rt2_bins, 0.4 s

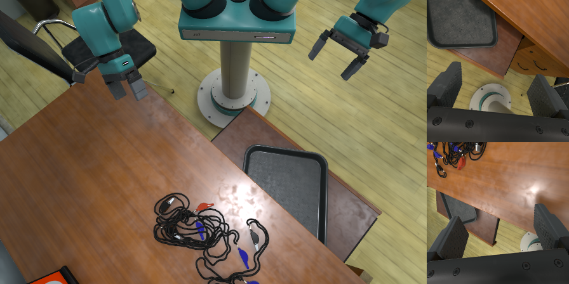R 570 -282 326, 56 28 -78, -22 -85 -47, 94. L 477 262 380, 52 -43 -74, -33 -90 29, 94. Camera 900 29 907, -33 -9 -94, -10 99 -6

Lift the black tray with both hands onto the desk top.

0 126 178 103 158 141 103 0 169 144 99 170 114 50 0
